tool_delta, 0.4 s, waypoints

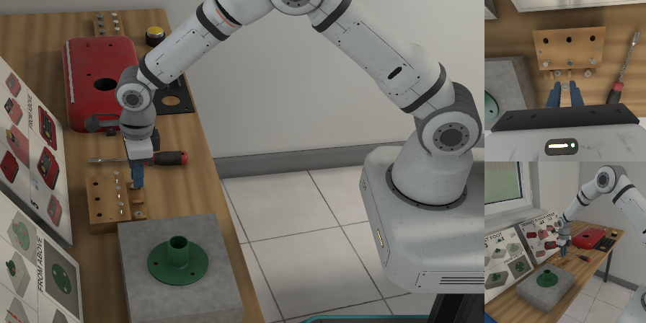R -148 974 1134, -1 100 0, -27 0 96, 17. Base. Camera 1065, 5 63 78, 100 -7 0

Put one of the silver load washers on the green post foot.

R503340448500499458496 B500500500
